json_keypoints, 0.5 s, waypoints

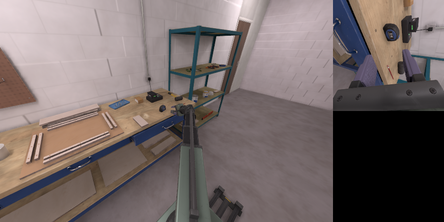R 632 -496 1023, 90 0 -43, 43 0 90, 51. Base. Camera 24 112 1535, 65 -55 -52, -65 -76 0
{"arm": {"points": [523.7, -495.7, 1074.5, 617.1, -495.8, 991.1, 647.5, -496.0, 1055.5]}, "base": [0.0, 0.0, 0.000]}

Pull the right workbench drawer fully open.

{"arm": {"points": [524.1, -495.5, 952.8, 617.4, -495.6, 869.4, 647.8, -495.8, 933.8]}}
